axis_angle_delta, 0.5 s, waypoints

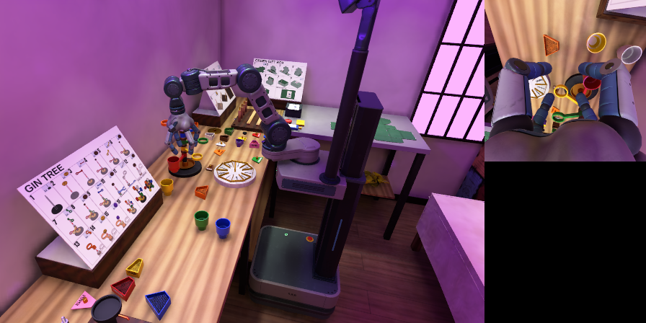R 564 252 219, -10 -4 -99, 80 -60 -5, 71, tips 0 -45 157, 45 0 157, 0 45 158, -45 0 158. Base. Camera 102 1253 802, 18 -84 -51, -97 -23 4

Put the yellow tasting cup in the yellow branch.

position: 3.1 4.9 -7.2; rotation: 0.07 -0.32 -0.95 13.6; gripper: 7.2; thumb: 0.0 0.0 0.0; index: 0.0 0.0 0.0; middle: 0.0 0.0 0.0; ring: 0.0 0.0 0.0
base: 0.0 0.0 0.0
